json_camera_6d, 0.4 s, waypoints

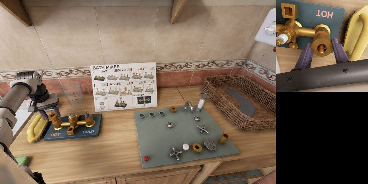R -444 125 631, 0 79 61, -89 28 -37, 42. Base. Head 28 37. Camera 1473, 0 -80 -61
{"arm": {"position": [-0.444, 0.125, 0.631], "rotation": [0.465, 0.540, -0.702, -0.885, 0.280, -0.371], "gripper": 0.042}, "base": [0.000, 0.000, 0.000], "head": [0.487, 0.651]}

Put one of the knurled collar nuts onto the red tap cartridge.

{"arm": {"position": [-0.443, 0.133, 0.639], "rotation": [0.465, 0.540, -0.702, -0.886, 0.280, -0.371], "gripper": 0.032}, "base": [0.000, 0.000, 0.000], "head": [0.486, 0.651]}
